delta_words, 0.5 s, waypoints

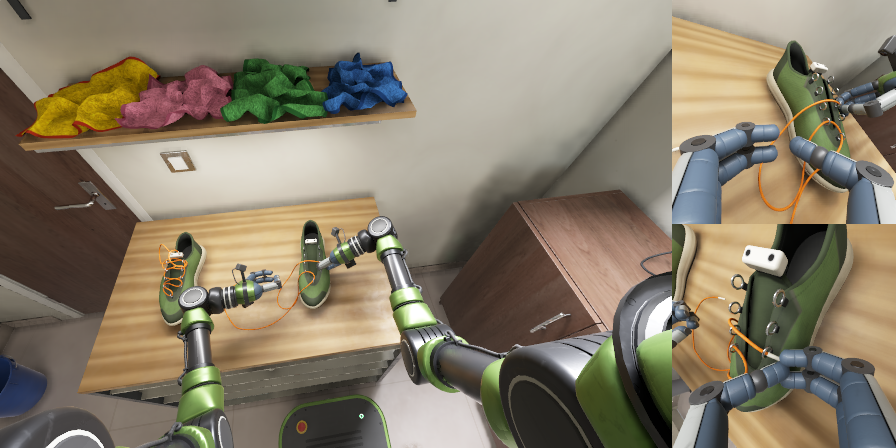R -35 825 443, -53 84 8, 72 40 57, 0, tips 0 -4 127, 12 5 130, -12 3 129. L -192 814 401, 54 50 67, 83 -41 -37, 10, tips 0 14 130, 12 -13 131, -12 -13 130. Base. Camera 1785, 0 80 60, 100 0 0

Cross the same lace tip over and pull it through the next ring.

R right 35 up 8 near 1 open 1t500506496i500494497m500496497 L open 1t500500500i500500500m500500500 B500500500
